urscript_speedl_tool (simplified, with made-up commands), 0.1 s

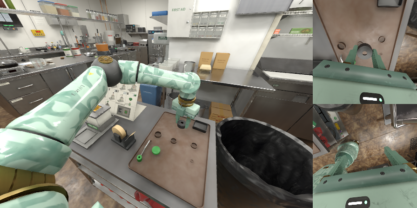R 521 199 -91, 0 100 0, 85 0 -52, 110. L 128 367 375, 1 100 1, 73 0 -68, 42. Base. Head 31 34. Camera 496, 0 56 83, 100 0 0

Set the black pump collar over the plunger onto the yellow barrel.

right: speedl(in_tool([0.000, 0.000, 0.000, 0.00, 0.00, 0.00]), a=5)
right: rq_move(0)
left: speedl(in_tool([-0.090, -0.124, -0.094, -0.03, 0.01, -0.62]), a=5)
left: rq_move(167)
set_base([0.000, 0.000, 0.00])
set_head([0.00, 0.00])
